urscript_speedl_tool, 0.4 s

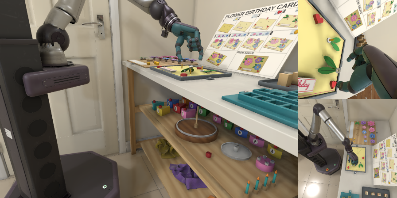R 154 50 651, 0 83 -56, 100 -2 -3, 39, tips 15 10 124, 15 84 125, 7 44 75, -10 40 66, -22 39 60. Base. Camera 901, 0 31 95, 100 0 0

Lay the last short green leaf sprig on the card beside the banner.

speedl(in_tool([0.017, -0.003, 0.025, -0.17, -0.12, -0.19]), a=5)
rq_move(153)
set_thumb([0.000, 0.000, 0.000])
set_index([0.000, 0.000, 0.000])
set_middle([0.000, 0.000, 0.000])
set_ring([0.000, 0.000, 0.000])
set_little([0.000, 0.000, 0.000])
set_base([0.000, 0.000, 0.000])
